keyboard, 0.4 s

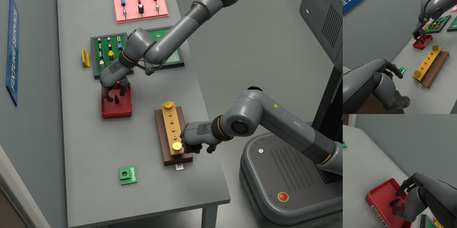R -223 1221 970, -4 100 0, -92 -4 -38, 14, tips 16 24 123, 25 66 125, 6 44 67, -13 42 58. L 40 1094 681, -4 100 1, 98 4 -19, 32, tips 17 -13 123, 26 -79 125, 6 -44 74, -13 -40 66. Camera 1265, -2 81 59, 100 3 0

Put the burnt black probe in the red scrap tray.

R> d6 r65 w2 z10 thumb 1 -1 0 index 0 2 0 middle 0 0 4 ring 0 0 5
